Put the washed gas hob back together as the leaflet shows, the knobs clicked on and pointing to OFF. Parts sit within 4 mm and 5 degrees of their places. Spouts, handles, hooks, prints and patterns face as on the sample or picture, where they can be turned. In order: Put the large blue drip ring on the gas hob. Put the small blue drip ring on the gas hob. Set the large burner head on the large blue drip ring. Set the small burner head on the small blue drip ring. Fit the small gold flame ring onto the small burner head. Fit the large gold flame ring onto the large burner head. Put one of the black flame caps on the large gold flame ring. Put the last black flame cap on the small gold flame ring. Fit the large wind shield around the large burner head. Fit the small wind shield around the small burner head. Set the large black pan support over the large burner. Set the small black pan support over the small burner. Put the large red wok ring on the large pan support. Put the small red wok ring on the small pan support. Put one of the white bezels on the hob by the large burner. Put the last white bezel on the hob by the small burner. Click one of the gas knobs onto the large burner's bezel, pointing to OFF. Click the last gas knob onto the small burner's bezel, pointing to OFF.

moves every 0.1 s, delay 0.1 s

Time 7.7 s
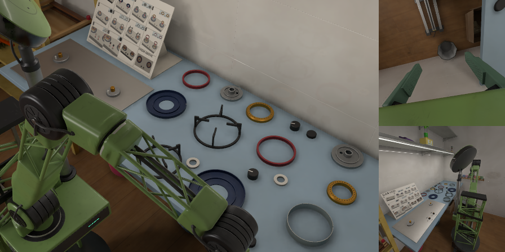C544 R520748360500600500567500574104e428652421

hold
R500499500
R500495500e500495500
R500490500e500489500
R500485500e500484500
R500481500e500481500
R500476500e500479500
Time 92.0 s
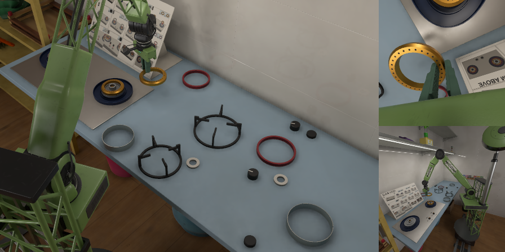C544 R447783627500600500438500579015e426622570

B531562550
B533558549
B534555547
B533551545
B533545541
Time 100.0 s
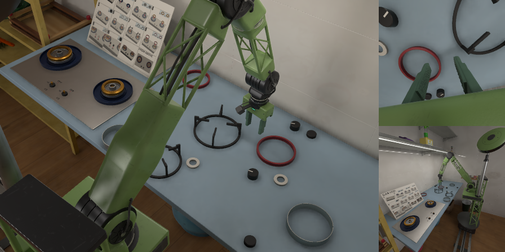C544 R566783531500600500433500574053e525620491

B499475480
B500482485
B500488491
B500494496
hold
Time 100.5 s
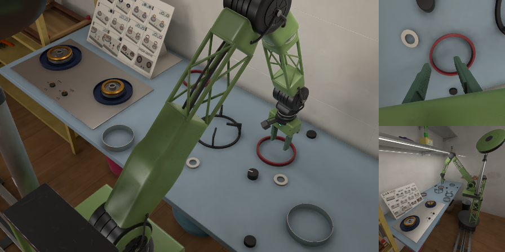C544 R584784513500600500439500579053e540620476

hold
hold
hold
R505500505
R512500510
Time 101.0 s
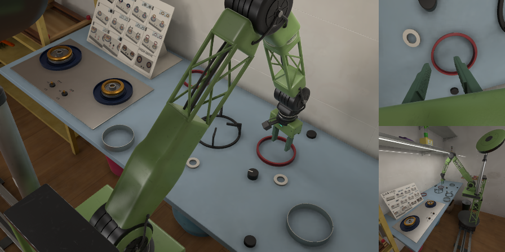C544 R585784512501600500439500579053e540620476

R523501519
R531500526
R537500531
R539500533
R540501534
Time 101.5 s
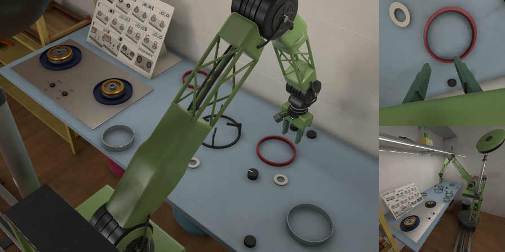C544 R598783524500600500439500579053e546626480

R540501534
R538500532
R535500529
R526501522
R516501513
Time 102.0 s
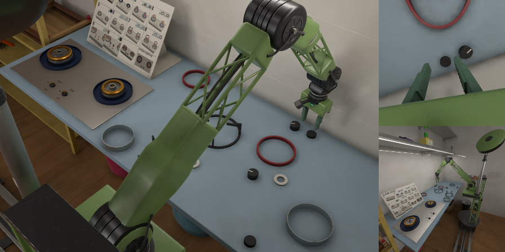C544 R619783541500600500439500579053e555639488

R507499506
hold
hold
hold
R501507501501500499500
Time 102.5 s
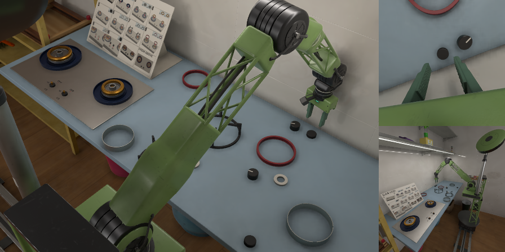C544 R623784545500600500439500579053e557643490

R502517502502500498500
R503530503503500497500
R503538504503500496500
R502535503502500497500
R501526501
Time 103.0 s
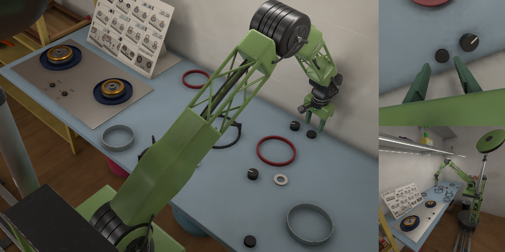C544 R624795546505600504439500579053e560648493

R500516500
R499512500500500500460
R500506500500500500460
R501500500500500500460
R501499500500500500460
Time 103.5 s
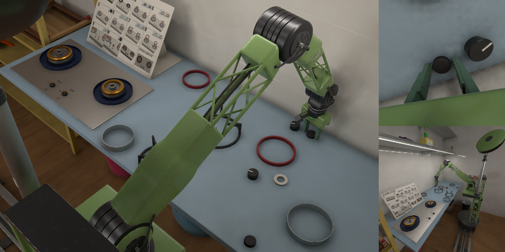C544 R624805546506600504439500579042e563654495

R500500500500500500490
R500500500500500500490
R500500500500500500490
hold
hold
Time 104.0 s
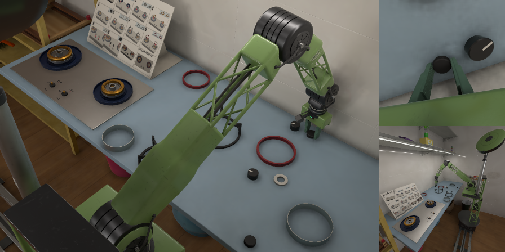C544 R625804546506600504439500579038e563654495

hold
R500493500
R500485500
R500472500
R497462501
R486459502
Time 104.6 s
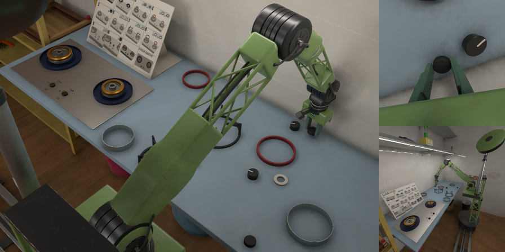C544 R625798546506600504439500579038e561650493

R472463504
R460475507499499501500
R452488507499499502500
R449497508499499502500
R448499508499499502500
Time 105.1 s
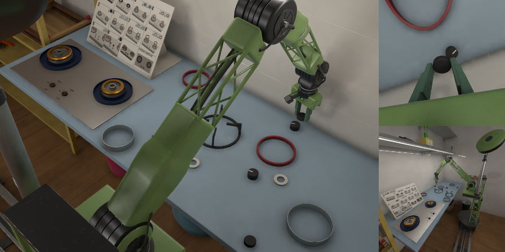C544 R608782549505600504438500578038e547635492

R447500508498499502500
R448500508
R449500508499499502500
R449500508499498502500
R452500508
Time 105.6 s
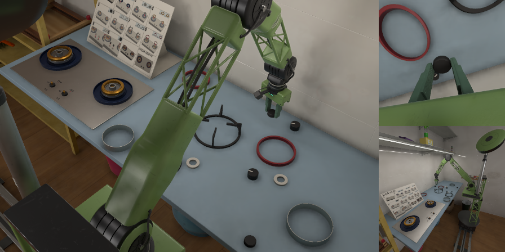C544 R580782553502600502437500577038e532628497

R456499506499499501500
R468500504
R480500504
R490500502500500501500
hold
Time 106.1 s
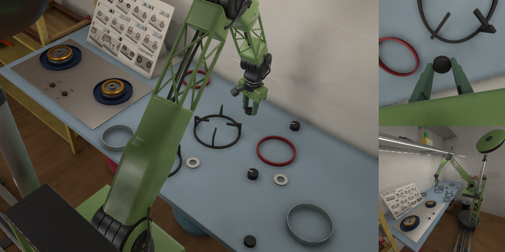C544 R560782557501600500435500576038e521625501

hold
hold
B500501501
B500504503
B500511508
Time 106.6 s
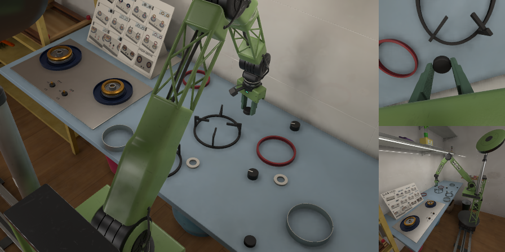C544 R559782557500600500435500576038e520625501

B500519515
B500528521
B501535526
B502542531
R500500500 B503548537
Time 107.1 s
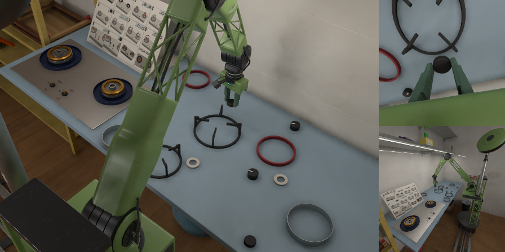C544 R540782571500600500431500572038e505625514

B504554541
B507559544
B510563547
B512566549
B515568550
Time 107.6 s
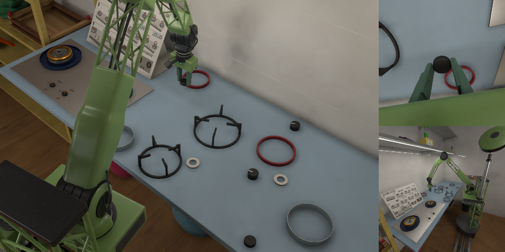C544 R489782606500600500420500560038e463625544

B518568551
B520567552
B522565551
B525562549
B526558547
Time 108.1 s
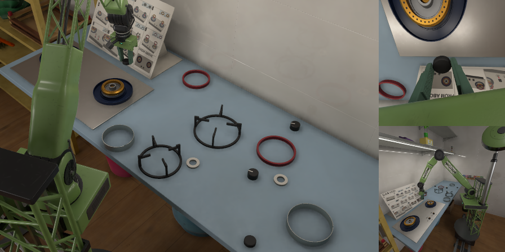C544 R422782643500600500410500543038e410625577

B525553544
B525547540
B524541536
B521536531
B519529526
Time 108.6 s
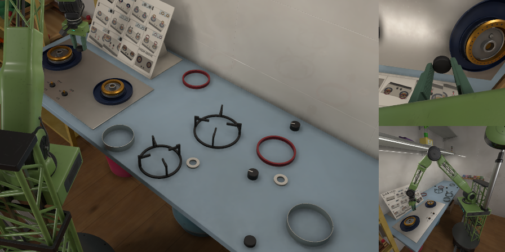C544 R367782668500600500404500528038e365625600

B516522521
B511516515
B506509509
hold
hold
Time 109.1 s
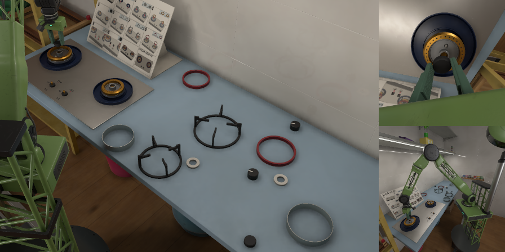C544 R342782677500600500402500521038e345625609

hold
hold
hold
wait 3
R499504500501500500500
R498509501503500500500
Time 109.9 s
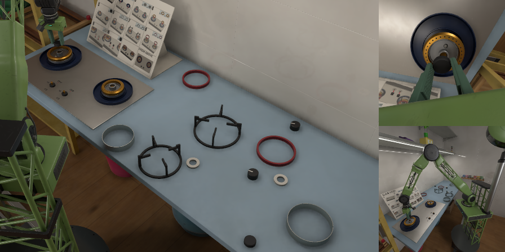C544 R343782677500600500402500521038e346625609

R497517501504500499500
R498522501504500499500
R499520501
R500515501501500500500
R500510500
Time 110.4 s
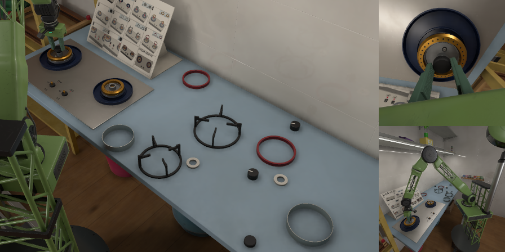C544 R342791677501600506402500521038e344629613

R500508500
R500504500
hold
hold
R500500500500500500510
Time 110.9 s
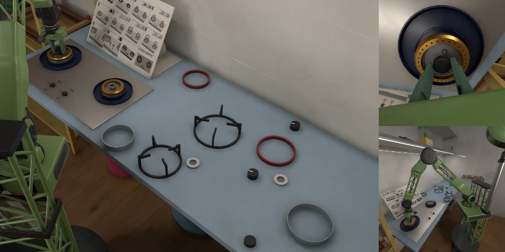C544 R341794677501600506402500521038e344631616

R500500500500500500506
hold
hold
R500497500
R500491500
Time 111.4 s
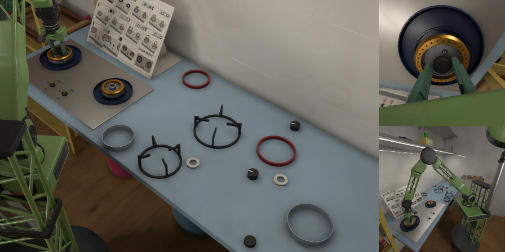C544 R341794677501600506402500521044e344631616

R503483497
R508476492
R515477485500500500509
R522485478499500500500
R528494474
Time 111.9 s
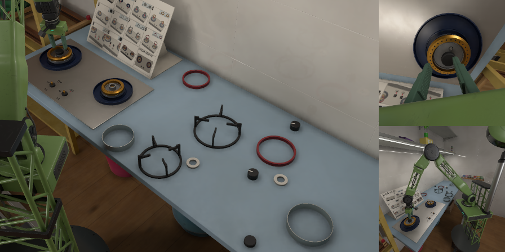C544 R346784672501600506402500521053e347624609

R533499469498500500500
R536499466
R537500465498500500500
R537500464
R538500464498500500500
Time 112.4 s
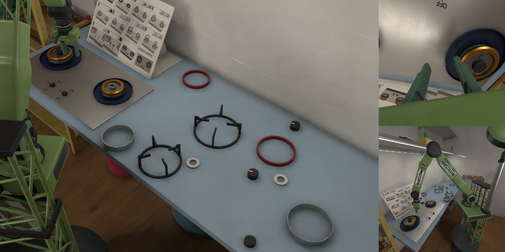C544 R365784655501600504402500521053e359618601

R538499464
R537500464498500500500
R536501465
R534500467
R528500473499500500500
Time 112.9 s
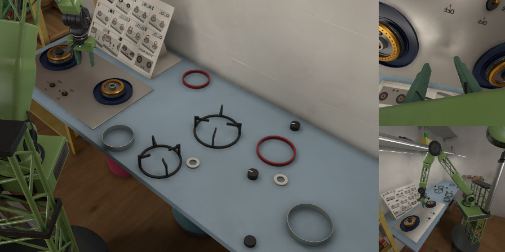C544 R387784633500600502402500521053e377612592

R520500482
R511500490498500500500
hold
hold
hold
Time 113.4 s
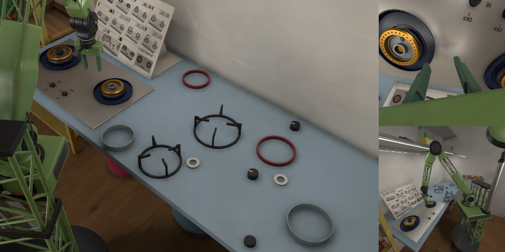C544 R392783628500600500402500521053e381612590

hold
B500499498
B499499493
B498498486
R500500499 B497496479
B496494471
